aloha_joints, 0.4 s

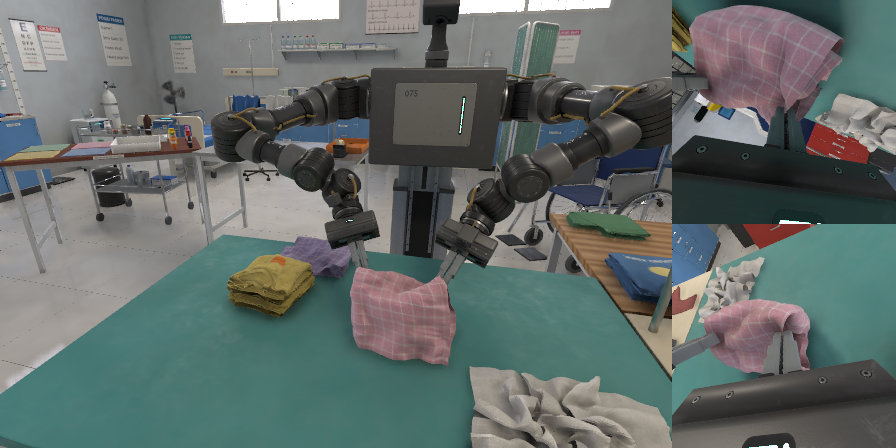R joints 77 42 -103 122 -24 -53 129, 561 -134 901, 71 35 -61, 23 -94 -27, 2. L joints 93 21 -124 113 -14 -47 -40, 573 24 900, 65 -46 -61, 37 89 -27, 3. Torso joints 722. Base. Camera 1242 -55 1277, -91 -18 -37, -19 98 0
[1.621, 0.364, -2.167, 1.977, -0.244, -0.822, -0.693, 0.02, 1.345, 0.730, -1.792, 2.133, -0.420, -0.927, 2.244, 0.02, 0.722, 0.000, 0.000, 0.000]

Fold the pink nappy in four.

[1.486, 0.415, -2.179, 2.055, 0.013, -0.974, -1.002, 0.03, 1.152, 0.773, -1.815, 2.204, 0.048, -1.046, 1.763, 0.01, 0.721, 0.000, 0.000, 0.000]
